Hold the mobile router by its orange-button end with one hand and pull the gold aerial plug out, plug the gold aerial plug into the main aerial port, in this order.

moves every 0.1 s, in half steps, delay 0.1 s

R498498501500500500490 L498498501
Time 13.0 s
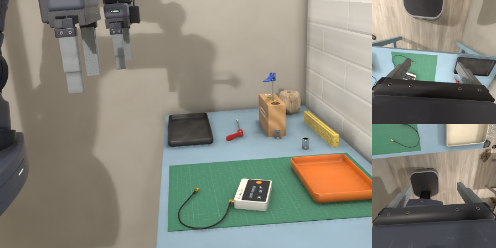C517 R462527397500600500503500400110e391455366 L463535482500600500497500600110e394455513

R501508508497496497500 L509504495500496500500
R508522522492488490481 L526514488500492500500
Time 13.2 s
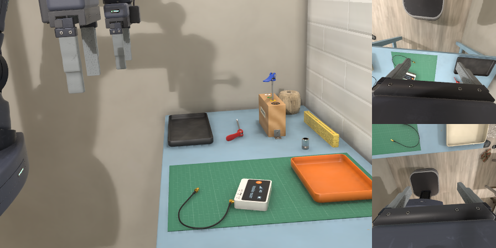C517 R462527398500600500503500400110e391455366 L463535482500600500496500600110e394455513

R514536533486482486500 L544522481498486501500
R519544540483478483479 L556528477498482501500
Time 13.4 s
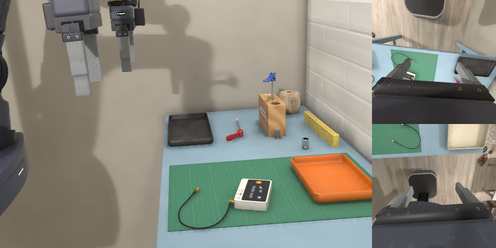C517 R463530401504600496509496400095e393455366 L466537480500600500493500600110e397456512

R521546544480476482500 L562532472498480501500
R519546544480476480491 L564534472498478501500
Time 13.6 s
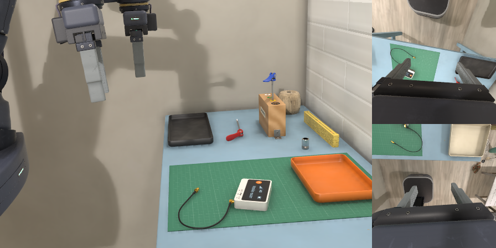C517 R466536405511599490517488402081e396455368 L473540478499600499486501599110e403458510

R517544541482476479500 L564534472498478501500
R518544538482474479490 L564536472498476501500
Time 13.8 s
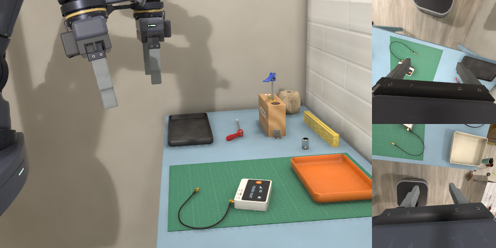C517 R468541409519597484524479405072e399455371 L480544475498600498477501597110e411460506

R520542535482474481500 L562536472498476501500
R518540536482476481491 L562536472498476501500
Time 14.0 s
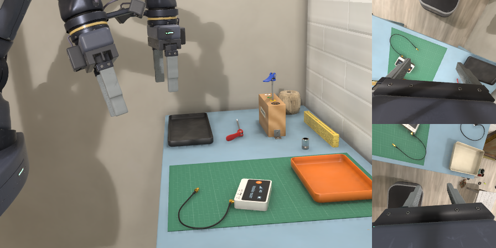C517 R470545413528594479531471410062e403456375 L487548471498600498469501595110e418464503

R517538534482476479500 L562538471498474501500
R516538532480474480490 L562540471498472501500
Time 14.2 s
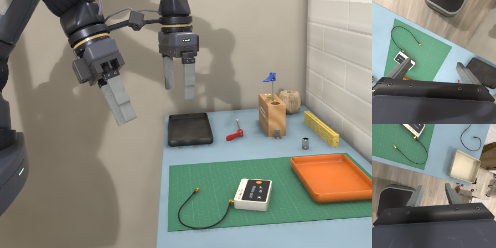C517 R472550417536590476537463415053e406456379 L494552468497600497460502592110e425468499

R518536530480476482500 L559540474498472501500
R518536530480476482491 L555540475498472501500
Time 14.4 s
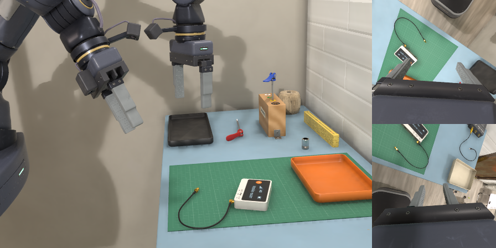C517 R475555421547584473542451424043e412458387 L503557465496600496448502586110e434476493

R517534528482474479500 L551538477498472501500
R514534527482474479490 L549540477498472501500
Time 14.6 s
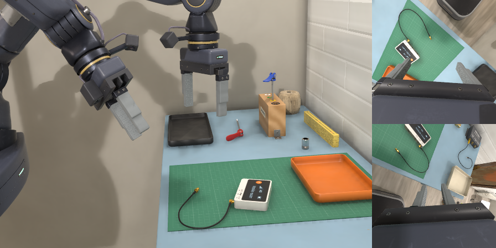C517 R477558424553580472545445429034e413458389 L507561463496600495442502581110e436479491

R513532523482476481500 L545538479498472501500
R515530522480476482496 L541538478498472501500
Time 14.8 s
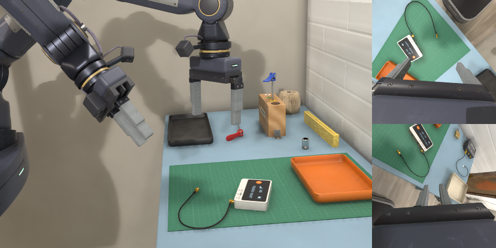C517 R478562426561574472547437437024e416460395 L512565461496600494434502575110e441485488

R513530523480474482500 L537538480498472501500
R512528521482474479500 L534538483498472501500
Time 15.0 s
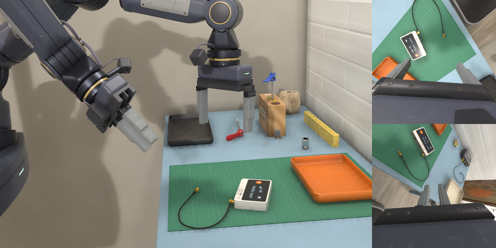C517 R480565429569567473548430447020e418462401 L517569458496600493426502567110e445491485

R513526517482474481500 L530534484498472501500
R513528517480474482500 L527536486498472501500
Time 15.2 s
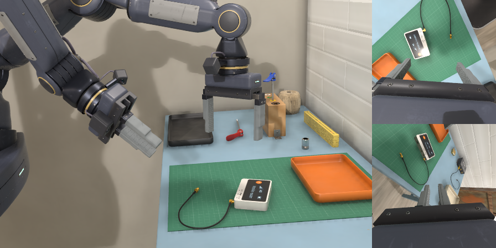C517 R481568431576560475547423456020e421465407 L521573456496600492420502559110e448497483

R512526515480476482500 L521534488498472501500
R509524514482474481500 L517534489498472501500
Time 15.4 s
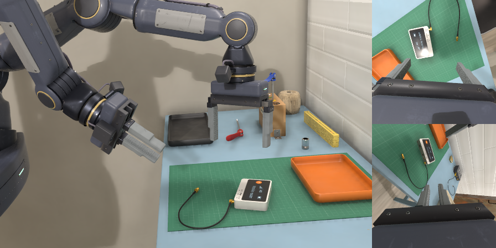C517 R483571433582553479545417467020e423468413 L523577455496600491414501550110e450503481

R509522512482474481500 L513532489498472501500
R508522510482476481500 L509530490498474501500
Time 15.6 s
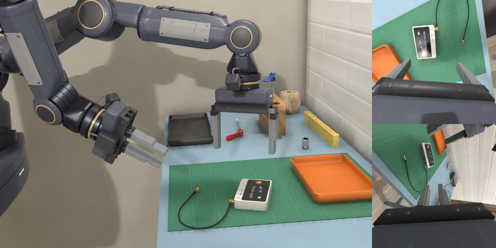C517 R484574434587547483542413476020e426472418 L525581454497599490409501541110e452508479

R507520508482478481500 L506526493498478501500
R505516507486480484500 L503522497499480503500
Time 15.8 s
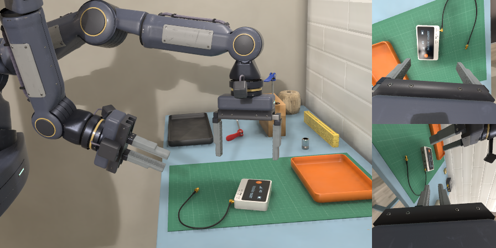C517 R485576435591539488538408486020e428476423 L526584453497599489405501532110e453512479

R504514505487482488500 L501518497500484500500
R503510501489486489500 L499516496500486500500
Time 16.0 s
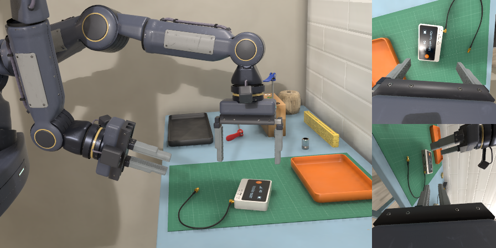C517 R486578436594534493533406493020e430480427 L527587453497599489403500525110e454514478

R500506500493492492500
R500502500 L497502499500496500500
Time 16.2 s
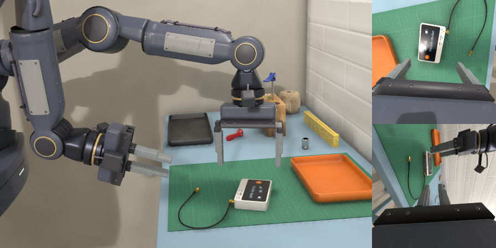C517 R487579436595530496530405498020e432483429 L527588452497599488402500521110e454515478

hold
L496500500
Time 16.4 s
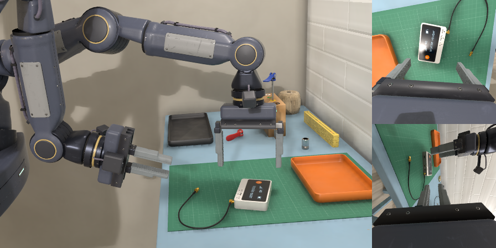C517 R487580436596529497529404499020e432485430 L527588452498599488402500520110e454515478

hold
hold
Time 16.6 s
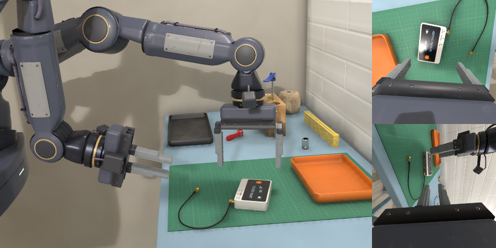C517 R487580436596529496529404499020e432485430 L527589452498599489402500520110e454515478

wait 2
R496496500 L496496500
hold
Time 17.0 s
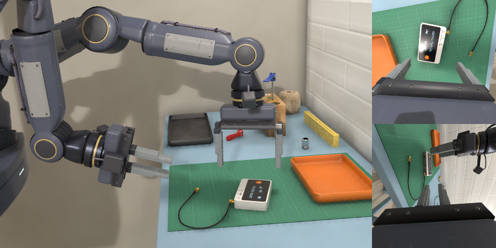C517 R487580436595529496529404499020e432485430 L527589452498599489402500520110e454515478

L496496500
hold
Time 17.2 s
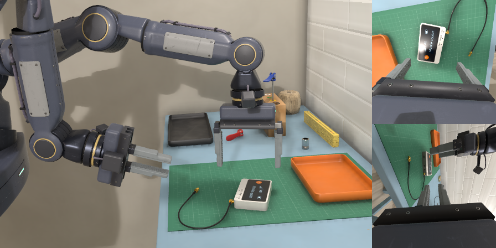C517 R486579436595529496529404499020e432484430 L527588452498599489402500520110e454514478

hold
L499512498
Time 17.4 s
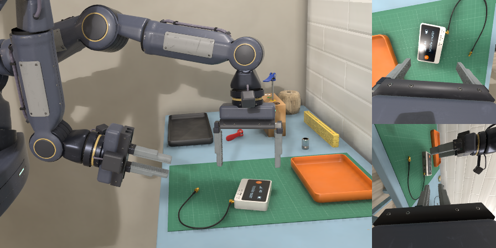C517 R486579436595529496529404499020e432484430 L527588452498599489402500520110e453514478

L500526496500502500500
L500538496
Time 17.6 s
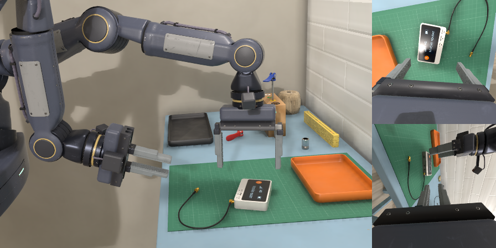C517 R486579436595529496529404499020e432484430 L527590452498599489402500520110e454515478

L499538496
L499534496
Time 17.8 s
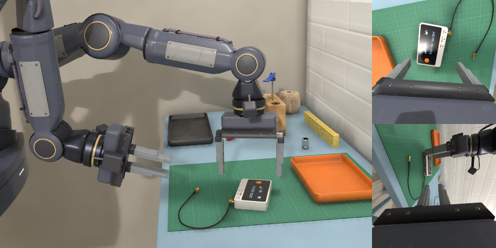C517 R486579436595530496530404499020e432484430 L527594451497599489402500521110e454519477

L496526495
L496520495
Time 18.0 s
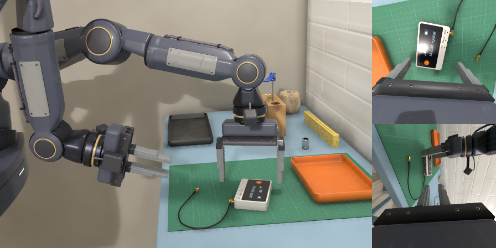C517 R486579436595530496529404499020e432484430 L528598451497599489402500521110e455521477

L497512499
L497506499
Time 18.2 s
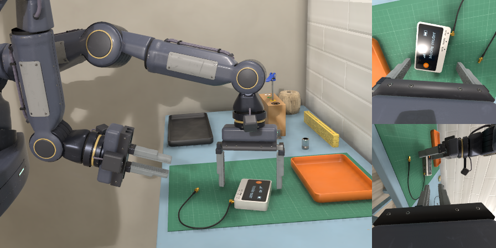C517 R486579436595529496529404499020e432484430 L527600450497599489402500521110e455523476

hold
hold
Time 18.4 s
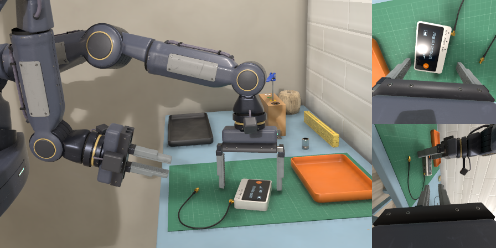C517 R486579436595529496529404499020e432484430 L527601451497599489402500521110e455524476

L498498501500500500460
L498498501500500500460
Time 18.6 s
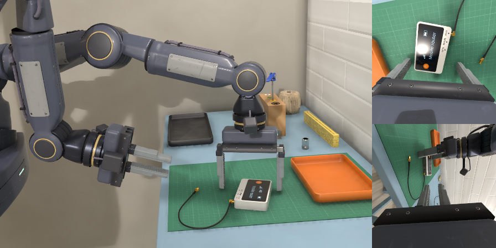C517 R486579436595529496529404499020e432484430 L527601450497599489402500521110e455524476

L496498500500500500460
L496498500500500500460
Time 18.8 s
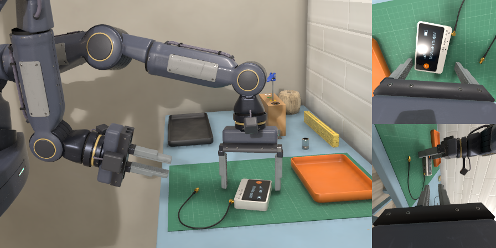C517 R486579436595530496529404499020e432484430 L528601451497599489402500521095e455524476

L496498500500500500465
hold
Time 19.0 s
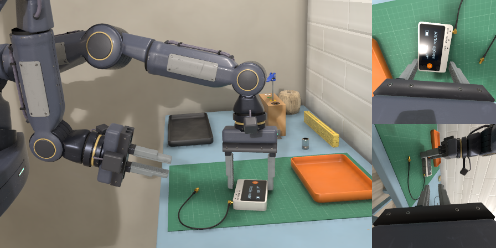C517 R486579436595529496529404499020e432484430 L528601450497599489402500521070e455524476

hold
hold
